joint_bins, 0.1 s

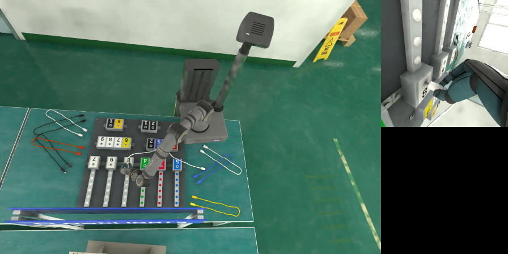R joints 48 67 4 62 -67 75 57, 278 -467 70, -80 5 -60, -1 -100 -6, 3, tips 14 28 105, 13 49 105, 5 38 53. Torso joints 582. Base. Camera 705 -339 1366, -44 20 -88, 14 98 15

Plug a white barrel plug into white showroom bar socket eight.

128 132 128 122 130 131 127 0 128 128 128 128 128 128 128 128 128 128 128 128 128
